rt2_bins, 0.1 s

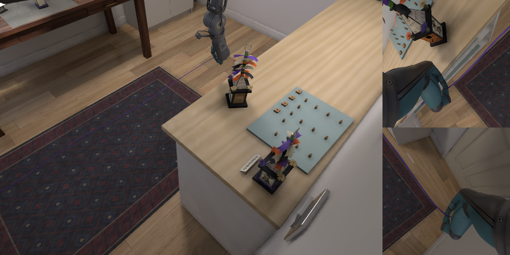R -19 -575 896, -51 -37 -78, 79 16 -59, 0, tips 18 37 106, 19 50 107, 7 45 63, -11 43 55. L -33 578 890, -51 31 -80, -85 -3 53, 0, tips 17 -39 105, 20 -48 106, 7 -45 63, -10 -43 56. Base. Camera 601 -210 1612, -44 44 -79, 69 72 1

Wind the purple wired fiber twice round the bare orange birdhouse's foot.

0 128 128 128 128 128 128 255 128 128 128 128 128 128 128 128 128 128 128 128 128 128 128 128 128 128 255 128 128 128 128 128 128 128 128 128 128 128 128 127 148 128
